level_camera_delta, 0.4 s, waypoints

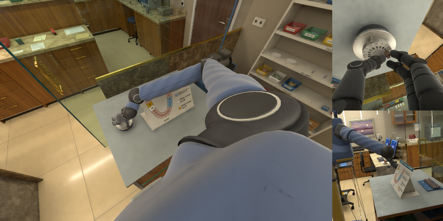R -333 765 500, -51 80 31, -81 -32 -49, 4, tips 0 -15 176, 15 15 178, -15 7 177. Base. Head -45 52. Camera 1728, 0 79 61, 100 0 0

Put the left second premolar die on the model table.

R500502500500498500501t500499500i500501500m500501500 B500500500
